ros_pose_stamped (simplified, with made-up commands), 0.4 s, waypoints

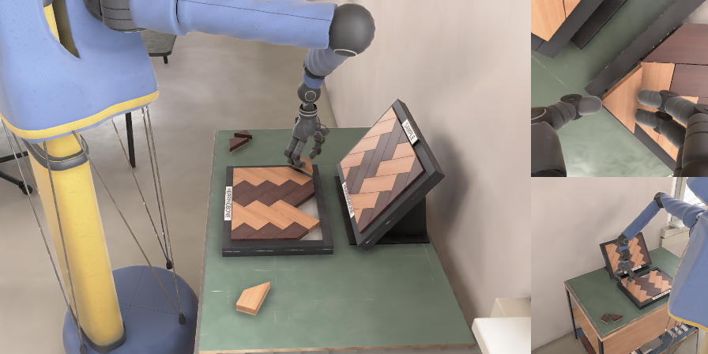R 593 -355 91, 0 1 -100, -99 -17 0, 45, tips 0 -35 159, 15 32 160, -15 32 160. Base. Camera -471 -1571 1094, 49 67 -55, 81 -59 0
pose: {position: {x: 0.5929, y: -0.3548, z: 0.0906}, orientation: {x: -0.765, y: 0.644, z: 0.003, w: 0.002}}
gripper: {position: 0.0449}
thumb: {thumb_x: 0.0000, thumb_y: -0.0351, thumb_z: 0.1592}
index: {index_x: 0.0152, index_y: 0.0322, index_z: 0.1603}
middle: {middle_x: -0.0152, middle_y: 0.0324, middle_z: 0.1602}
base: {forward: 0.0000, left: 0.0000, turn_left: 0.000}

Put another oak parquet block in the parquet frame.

pose: {position: {x: 0.5919, y: -0.3558, z: 0.0904}, orientation: {x: -0.765, y: 0.644, z: 0.004, w: 0.001}}
gripper: {position: 0.0299}
thumb: {thumb_x: 0.0000, thumb_y: -0.0242, thumb_z: 0.1543}
index: {index_x: 0.0152, index_y: 0.0238, index_z: 0.1571}
middle: {middle_x: -0.0152, middle_y: 0.0240, middle_z: 0.1570}
base: {forward: 0.0002, left: 0.0002, turn_left: 0.000}
